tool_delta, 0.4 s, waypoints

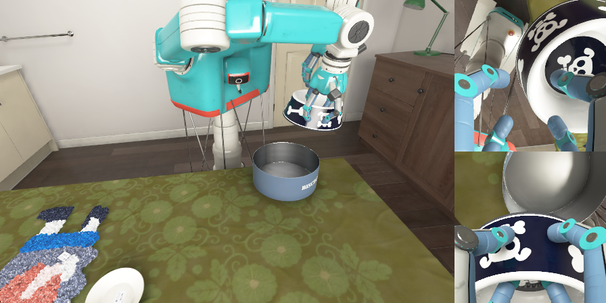R 221 257 588, -10 97 22, -52 -24 82, 26, tips 0 -28 122, 30 0 123, 0 12 122, -11 0 123. L 250 207 708, -18 98 3, 59 14 -80, 53, tips 0 33 123, 33 0 123, 0 -33 123, -33 0 123. Camera 1235, -3 52 85, 100 7 0

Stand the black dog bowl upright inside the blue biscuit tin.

R500500499500500500485t500518493i471500487m500477484r526500482 L500498488500500500499t500501501i500500500m500500500r500500500
